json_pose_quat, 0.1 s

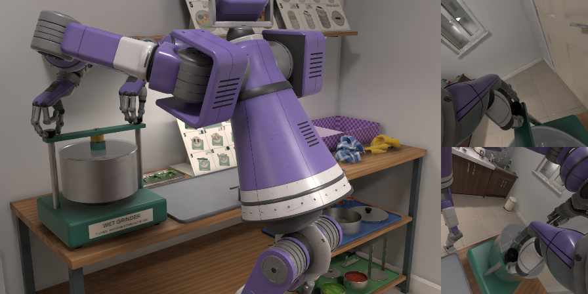R 471 -22 312, 0 0 -100, -28 96 0, 27, tips 15 25 124, 23 69 125, 6 67 125, -10 40 66. L 528 241 311, -1 0 -100, -1 -100 0, 28, tips 15 -25 124, 24 -68 125, 6 -67 126, -10 -40 66. Base. Camera -653 978 610, 60 -76 -26, -78 -62 0
{"right": {"position": [0.471, -0.022, 0.312], "rotation": [0.000, 0.142, -0.990, 0.002], "gripper": 0.027, "thumb": [0.015, 0.025, 0.124], "index": [0.023, 0.069, 0.125], "middle": [0.006, 0.067, 0.125], "ring": [-0.010, 0.040, 0.066]}, "left": {"position": [0.528, 0.241, 0.311], "rotation": [0.002, -1.000, 0.007, 0.003], "gripper": 0.028, "thumb": [0.015, -0.025, 0.124], "index": [0.024, -0.068, 0.125], "middle": [0.006, -0.067, 0.126], "ring": [-0.010, -0.040, 0.066]}, "base": [0.000, 0.000, 0.000]}

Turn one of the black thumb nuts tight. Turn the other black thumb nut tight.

{"right": {"position": [0.470, -0.022, 0.312], "rotation": [0.000, -0.034, -0.999, 0.002], "gripper": 0.025, "thumb": [0.015, 0.028, 0.123], "index": [0.023, 0.066, 0.125], "middle": [0.006, 0.065, 0.125]}, "left": {"position": [0.528, 0.241, 0.312], "rotation": [-0.002, -0.984, 0.181, 0.000], "gripper": 0.011, "thumb": [0.016, -0.036, 0.121], "index": [0.023, -0.064, 0.124], "middle": [0.006, -0.062, 0.123], "ring": [-0.010, -0.040, 0.063]}}
